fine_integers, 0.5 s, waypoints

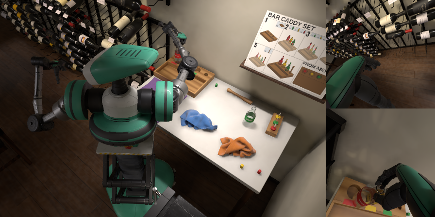R 716 -285 203, 3 -3 -100, 67 -74 5, 16, tips 15 31 124, 24 63 126, 7 62 125, -10 43 56, -22 42 51. L 384 455 203, 0 0 -100, -100 0 0, 96, tips 15 12 123, 21 -106 124, 4 -106 125, -13 -107 122, -28 -104 102. Base. Camera -679 -226 1169, 64 3 -77, 3 -100 -1
71596,-28473,20349,28962,11075,326,1647,1525,3121,12370,2368,6303,12570,656,6234,12475,-1010,4339,5571,-2190,4191,5123,38403,45538,20272,22200,-22219,-5,9600,1500,1198,12309,2112,-10565,12424,398,-10619,12530,-1257,-10691,12154,-2817,-10436,10223,0,0,0

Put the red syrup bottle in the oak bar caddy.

71583,-28556,20406,28957,11073,343,117,1955,6513,10775,2008,4075,11665,581,4703,11762,-1023,4369,5547,-2151,4190,5126,38407,45572,20251,22200,-22217,3,9600,1500,1198,12309,2112,-10565,12424,398,-10619,12530,-1257,-10691,12154,-2817,-10436,10223,1709,860,2
